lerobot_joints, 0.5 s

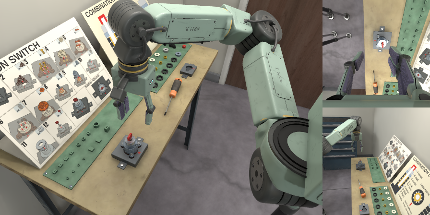R joints 70 109 -63 119 -60 103 -36, 587 -28 1010, 1 0 -100, 100 6 1, 60. Torso joints 610. Base. Camera 359 332 1457, 28 -65 -71, -90 -43 4
{"j1.pos": 69.5, "j2.pos": 108.7, "j3.pos": -63.0, "j4.pos": 119.0, "j5.pos": -60.2, "j6.pos": 102.6, "j7.pos": -36.3, "grip.pos": 50, "t1.pos": 610.0, "forward.pos": 0.0, "left.pos": 0.0, "turn_left.pos": 0.0}

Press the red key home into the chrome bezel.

{"done": true}
